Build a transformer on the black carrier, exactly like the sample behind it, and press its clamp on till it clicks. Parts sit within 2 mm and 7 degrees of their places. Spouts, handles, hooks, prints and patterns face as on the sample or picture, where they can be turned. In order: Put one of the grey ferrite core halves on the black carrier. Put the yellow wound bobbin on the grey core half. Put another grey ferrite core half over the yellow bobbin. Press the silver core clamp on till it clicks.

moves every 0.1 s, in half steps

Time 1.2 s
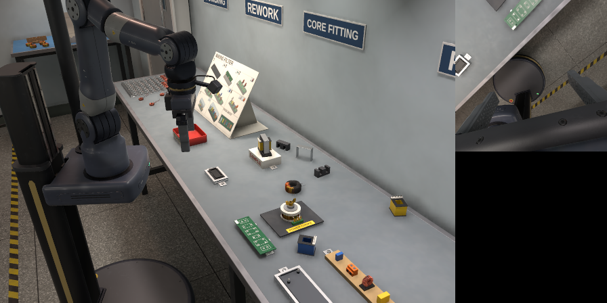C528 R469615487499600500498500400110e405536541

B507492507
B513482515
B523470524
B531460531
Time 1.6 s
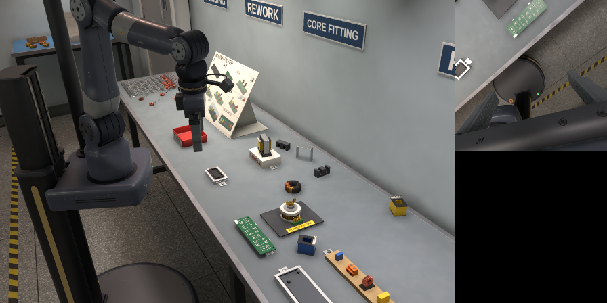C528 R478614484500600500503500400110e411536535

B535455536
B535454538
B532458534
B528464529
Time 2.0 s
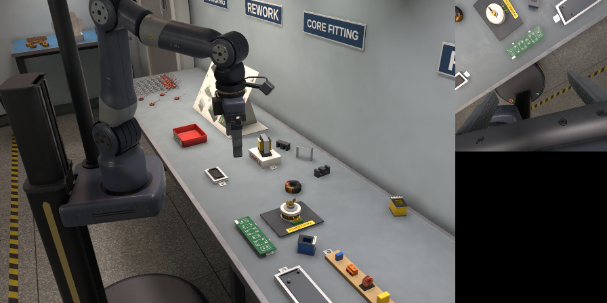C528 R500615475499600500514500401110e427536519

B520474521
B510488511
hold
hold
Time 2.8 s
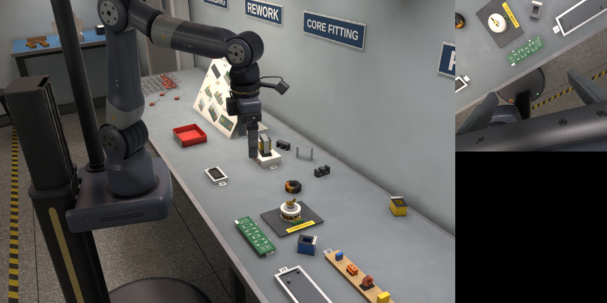C528 R506615474499600500517500401110e434536515

R501500502500500500463
R506506511500502500500
R516512523500504500500
R531524544500512500500
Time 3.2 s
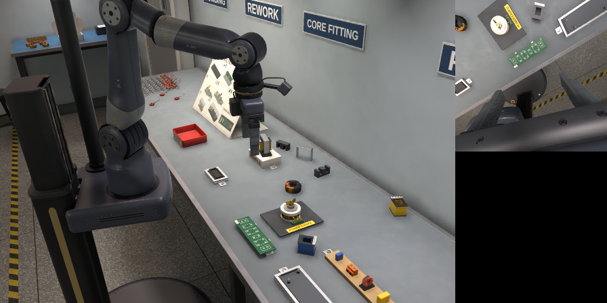C528 R508617478499600500514500401084e435537515

R546534561500522500500
R554542575500528500500
R558544576502530499500
R558544579502532499500
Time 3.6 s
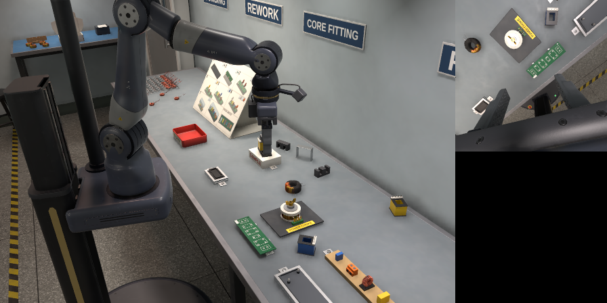C528 R520626494499600500493500400073e443538516

R557542578502532499500
R558542579502530499500
R560544578502530499500
R558544576502530499500
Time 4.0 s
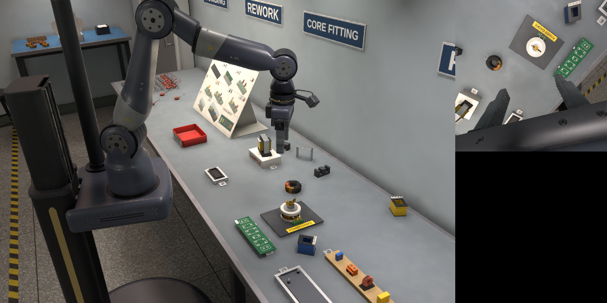C528 R533635511499600500471500404073e454542519

R557542578502532499500
R558544579500532500500
R557544578499530498500
R557544578500530497500
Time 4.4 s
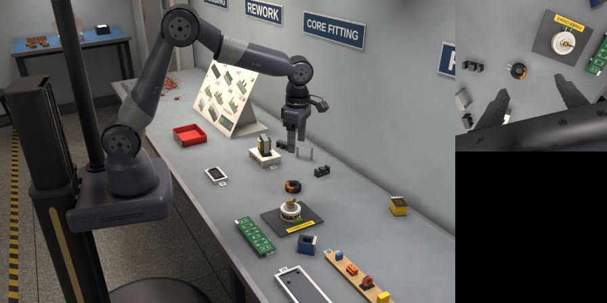C528 R546645528499600499449499414073e467549525

R558542579502532499500
R558542579502532499500
R557544578502530499500
R557544578502530499500
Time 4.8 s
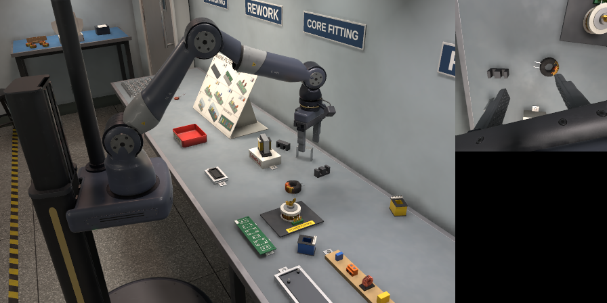C528 R558655545499600500431499428073e480560533

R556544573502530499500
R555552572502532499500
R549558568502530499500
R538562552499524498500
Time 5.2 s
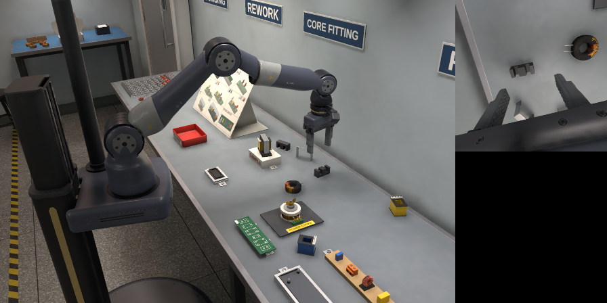C528 R570667560500600500416500445073e492576541

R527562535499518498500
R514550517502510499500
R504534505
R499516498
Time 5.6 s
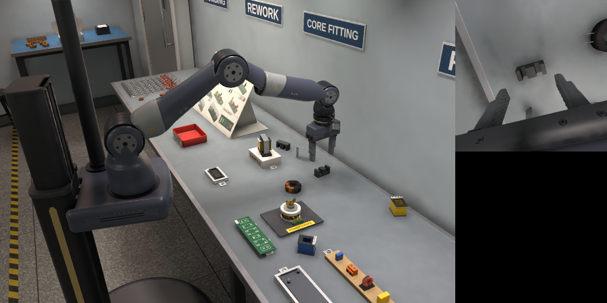C528 R573677564500600500413500451073e496585545

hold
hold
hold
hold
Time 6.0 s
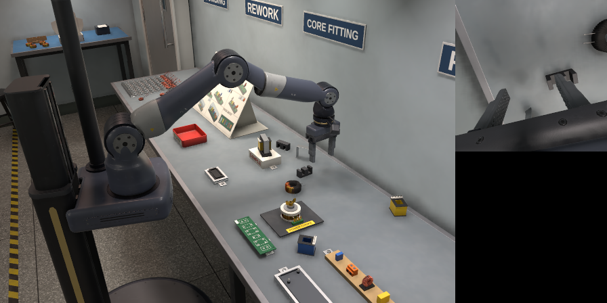C528 R573677564500600500413500451073e497586545

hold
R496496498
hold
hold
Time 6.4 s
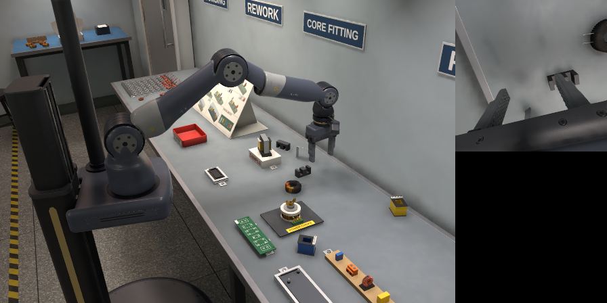C528 R572677564500600500413500451073e496585545

hold
R486502499500502500500
R469508497
R445514496500502500500
R428518495500502500500
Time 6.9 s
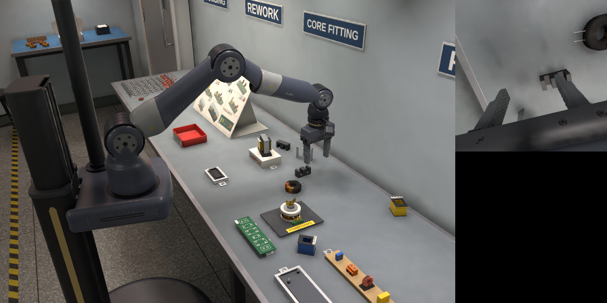C528 R566679563500600500412500452073e493580544

R436516496500502500500
R458512496500502500500
R479506497
hold
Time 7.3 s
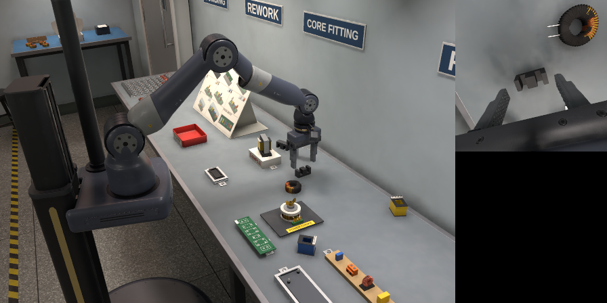C528 R556682563500600500412500453073e489574544

hold
hold
R499506498
R499516498
R500526500
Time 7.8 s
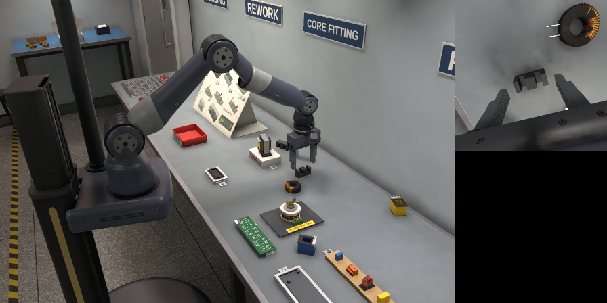C528 R556684563500600500412500453073e490575545

R500530500
R499524498
R499516498
R499508498
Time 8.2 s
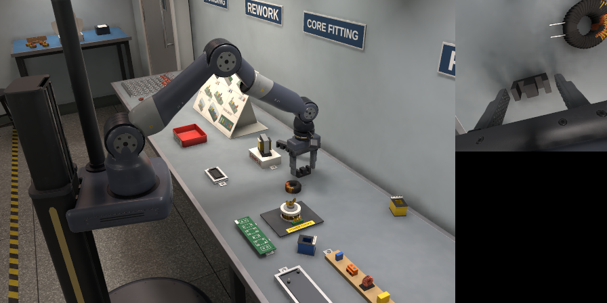C528 R556689563500600500412500453073e492578545

hold
hold
R497498500500500500460
R497498500500500500460
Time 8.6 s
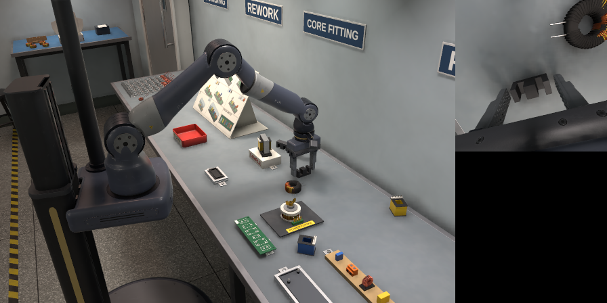C528 R556690563500600500412500453066e492578545

R499498498500500500460
R499498498500500500460
R499498498500500500460
R499498498500500500490
R499490498500500500490
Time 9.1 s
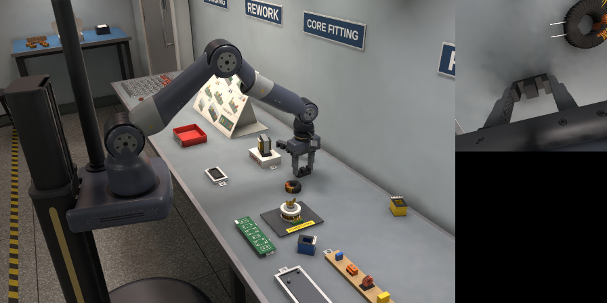C528 R556690563500600500412500453055e492578545

R499476498500500500490
R492456499500494500500
R482438500502482499500
R466434500500472500500
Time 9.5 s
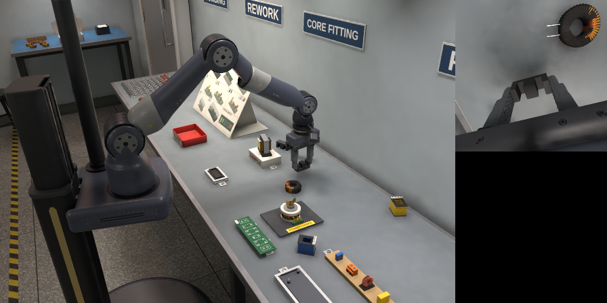C528 R555681563500600500415500448054e488572544

R450444503500466500500
R440462503500464500500
R430474504500462500500
R427484503500462500500
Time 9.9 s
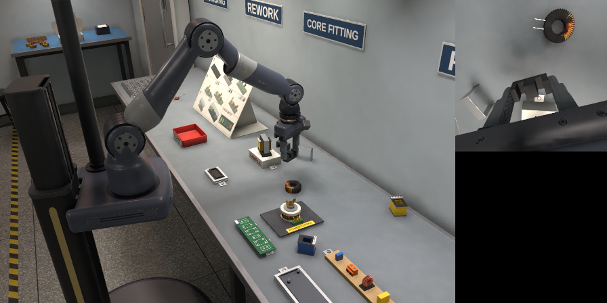C528 R543672564501600500432500427054e479561544

R427492503500462500500
R427496503498462501500
R427498503498462501500
R427498503500462500500
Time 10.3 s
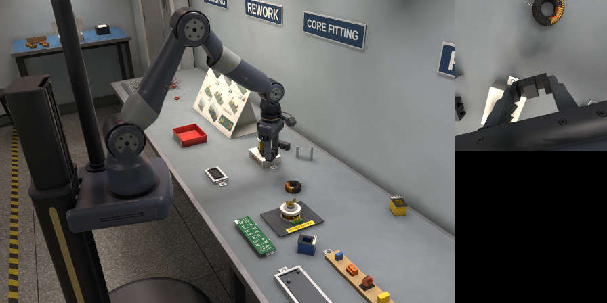C528 R527672565500600500455500411054e470554544

R426498502500462500500
R427498503501462502500
R427498503501462502500
R427498503500464500500
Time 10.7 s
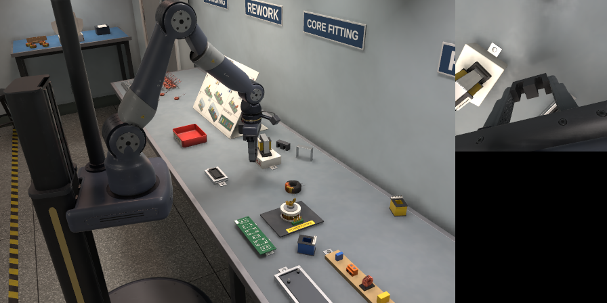C528 R511672566500600500483500401054e461548544

R427498503500464500500
R426500502500462500500
R429502502500462500500
R427504503498462501500
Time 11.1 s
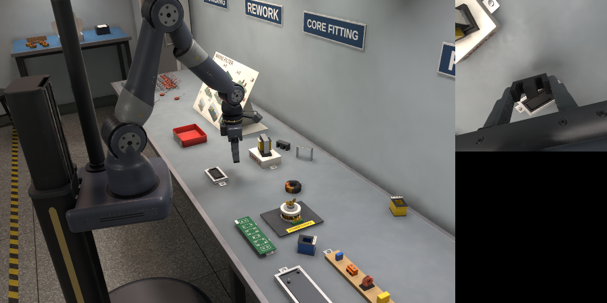C528 R496672567501600500512500401054e452544543

R429508505498464501500
R433518504501464502500
R439532502501466502500
R456538500500478500500
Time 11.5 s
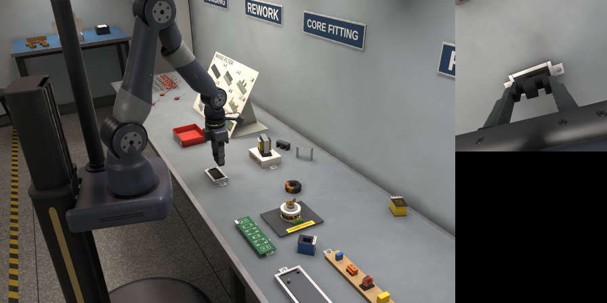C528 R481676568500600500537500407054e448542545

R477534501500490500500
R493524501
R499510498
hold
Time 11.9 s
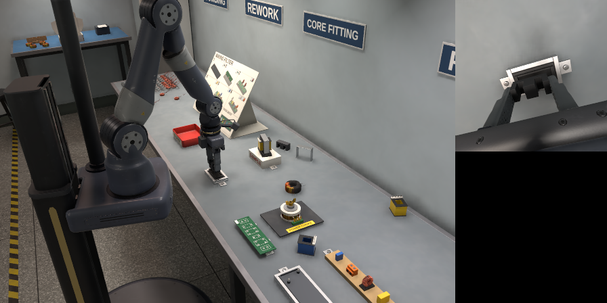C528 R478682568500600500542500409054e452545549

hold
R502500496
R502502493
R502504490
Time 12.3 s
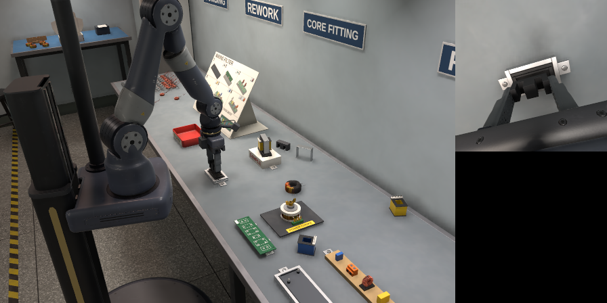C528 R479682567500600500542500409054e452545549

R504504489
R504506492
R502508496
R500510497
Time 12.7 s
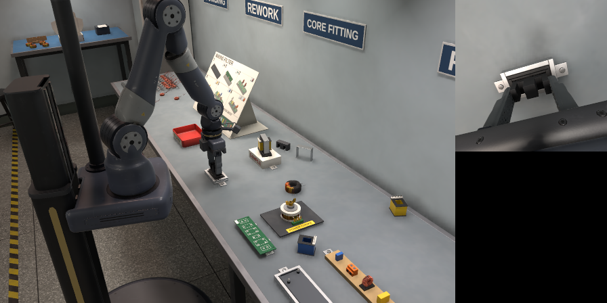C528 R479684566500600500541500409055e454546549

R499510498
R499498498
hold
hold
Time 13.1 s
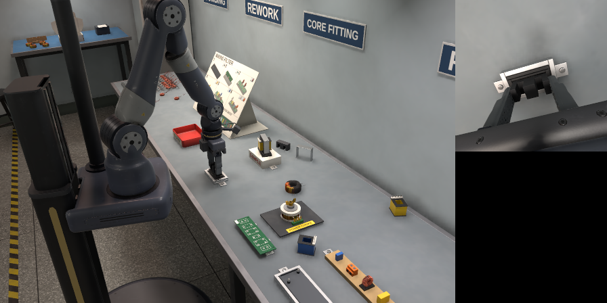C528 R479684566500600500541500409054e454546549

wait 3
R500498500
hold
R498498501
R498502501
R500506500
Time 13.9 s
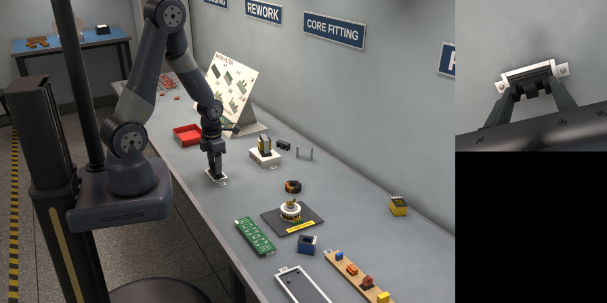C528 R479684566500600500541500409054e454546549

R500510497
R500510497
R499498498
hold
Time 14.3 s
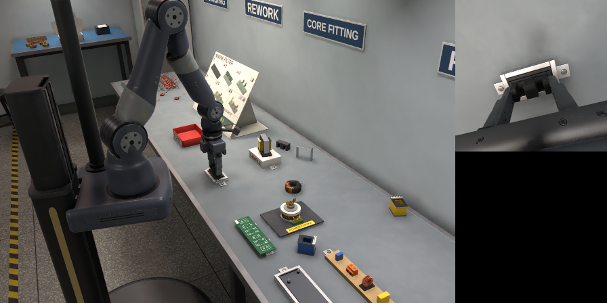C528 R479685566500600500541500409054e455547550

hold
hold
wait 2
R499498498500500500515
R499500498
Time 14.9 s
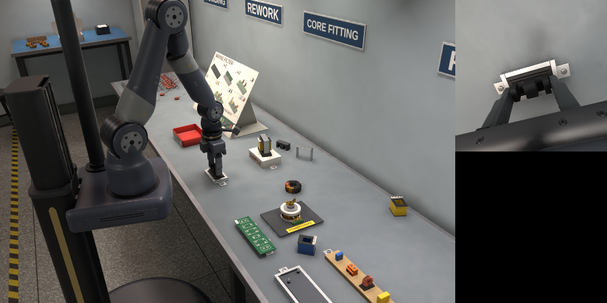C528 R479685566500600500541500409062e455547550

hold
hold
hold
R500490497
R500474497
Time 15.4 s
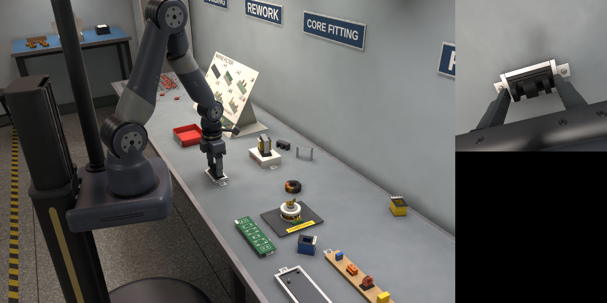C528 R479684566500600500541500409069e455546549

R516458492502500496500
R542446478503502495495
R570454465504506492500
R591474456505510488500
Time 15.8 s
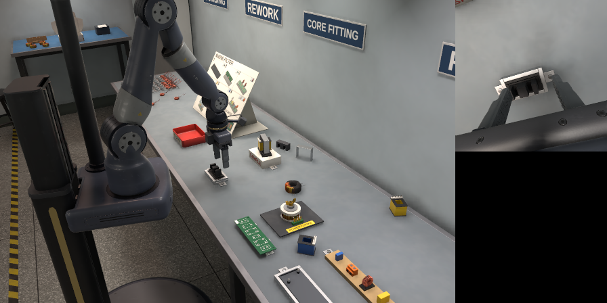C528 R488675562504600502540500408064e449542541

R601490452506510485500
R604496450504510483500
R606498449506510482500
R606498449506510482500
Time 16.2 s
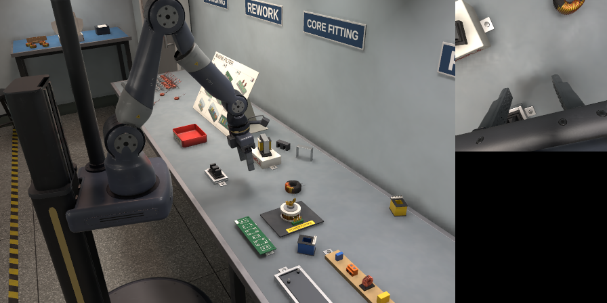C528 R510673552515599506533501405064e457544536

R606498449504510483500
R604498450503510482500
R607498447503510482500
R604498450503510482500
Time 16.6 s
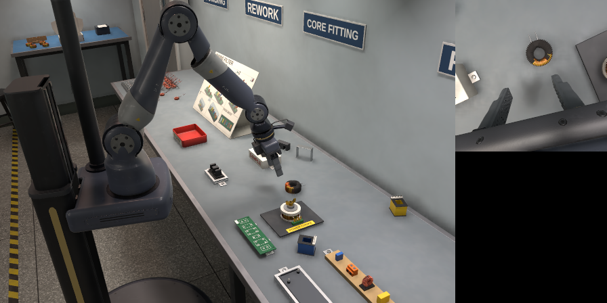C528 R533673541528596508526500403064e466549530

R604498450503510482500
R601498450503510482500
R606496449503510482500
R602496451503510482500
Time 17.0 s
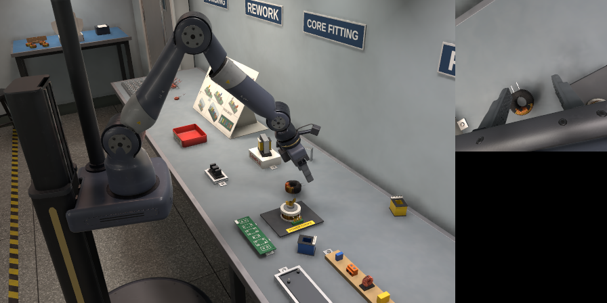C528 R556673530540591507518500402064e476556525

R601496450503510482500
R603496448503510482500
R604496447502510483500
R603496448500510482500
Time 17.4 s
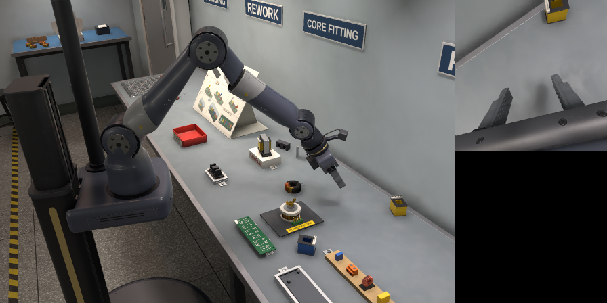C528 R579673519552585506511500401064e486565520

R602496451502510480500
R601496450502510480500
R600502451502510483500
R594508453500508484500
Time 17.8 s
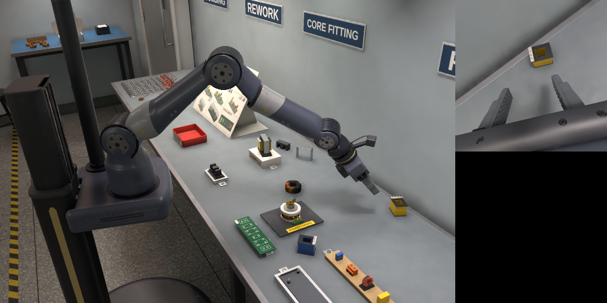C528 R601673508562578502504500400064e495578515

R574516464500506487500
R541520481
R516516492
hold
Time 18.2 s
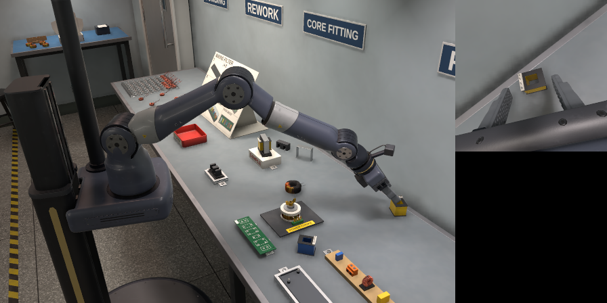C528 R612677503567575501501500400064e500590513

hold
hold
hold
R498498501
R500498503
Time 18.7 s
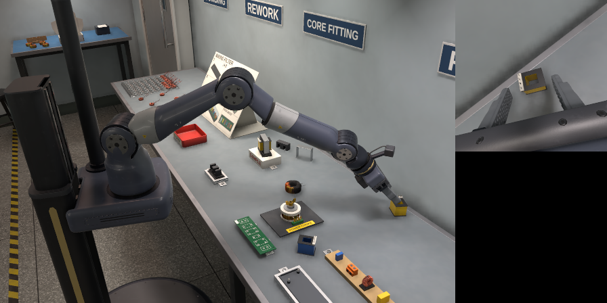C528 R612677503567574501501500400064e500590513

hold
hold
R500500500
R504512499
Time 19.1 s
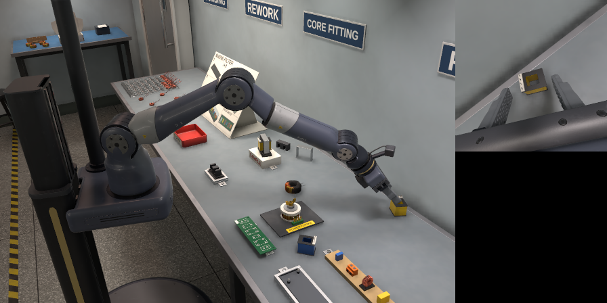C528 R613677503567574501501500400064e501590513

R512526498500502500500
R524540498
R536544499
R530536498
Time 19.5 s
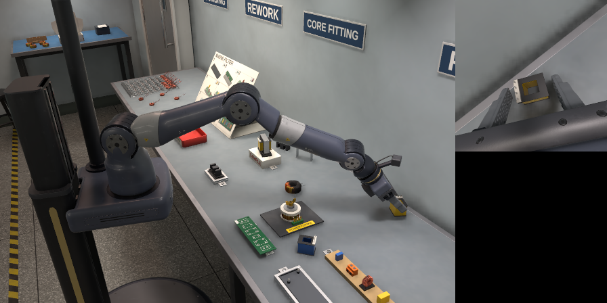C528 R619686503566575500500500400064e504601513

R520524499
R508508501
R501502502
hold
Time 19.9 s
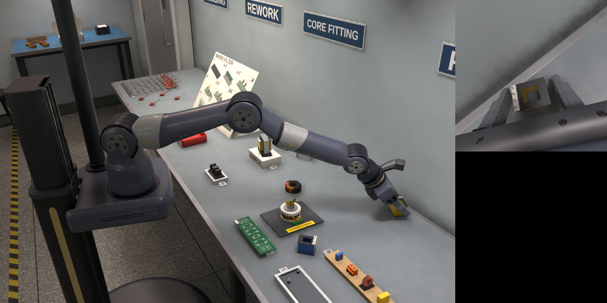C528 R621688503567575500500500400064e506607513

R497498500500500500460
R497498500500500500460
R499498498500500500460
R499498498500500500460
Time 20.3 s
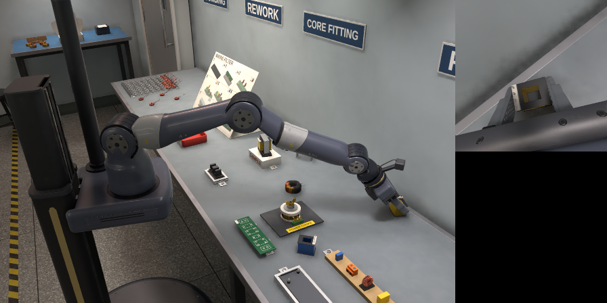C528 R621688503567575500500500400046e506607513

R497500500500500500460
R497500500500500500490
R497496500500500500490
R497484500500500500490
R496466501
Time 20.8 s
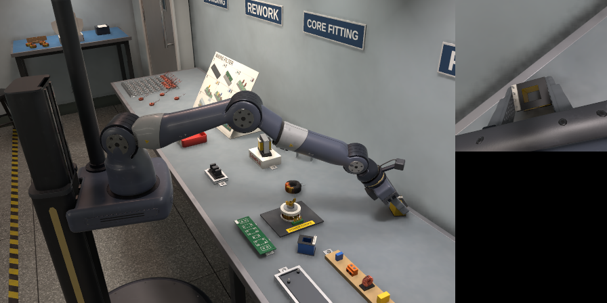C528 R621687503566575500500500400046e506606513

R488440507500490497500
R473424515500478500500
R452426524500470500500
R431442536500466500500
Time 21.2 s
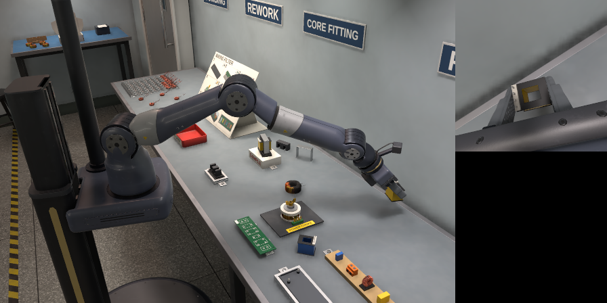C528 R615674506566574509514500401046e501592512

R417464544500462500500
R411480546500462500500
R406492547500462500500
R405496548500462500500
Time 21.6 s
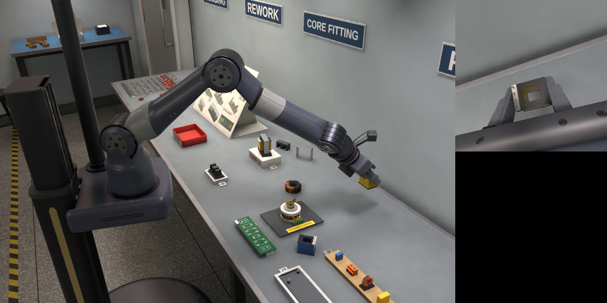C528 R597669515562574526540500408046e492576512

R406500547500462500500
R406500547500462500500
R405500545501462502500
R407500544501462502500
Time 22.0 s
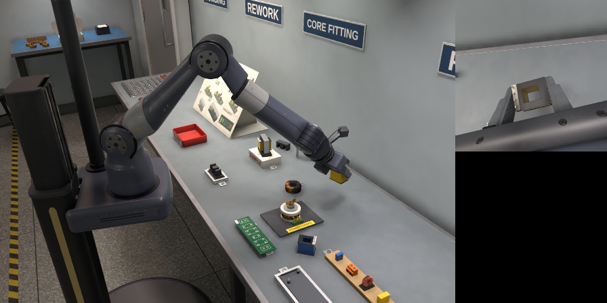C528 R577669525552574543564500423046e486566512

R407500544500462500500
R405500545500462500500
R403500547500462500500
R402500545498462501500
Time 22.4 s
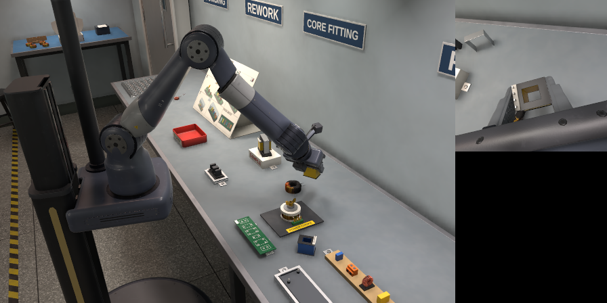C528 R557669535539574555582500443046e480560513

R402500545498460501500
R402500545501460502500
R401500544501462502500
R401500544500462500500
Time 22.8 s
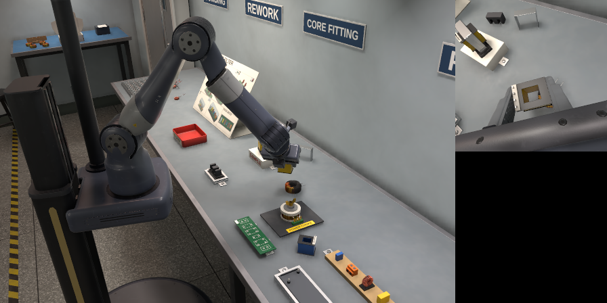C528 R536669544521574564595500468046e475556515

R402500542500462500500
R404500541498462501500
R404500541498462501500
R404500541500462500500
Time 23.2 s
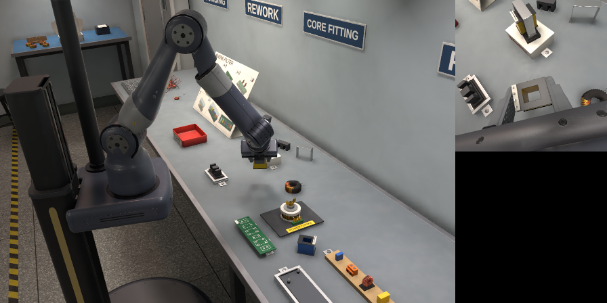C528 R515669554503575567600500496046e471552519

R404500538501464502500
R404500538501464502500
R401500541500462500500
R406502537500464500500
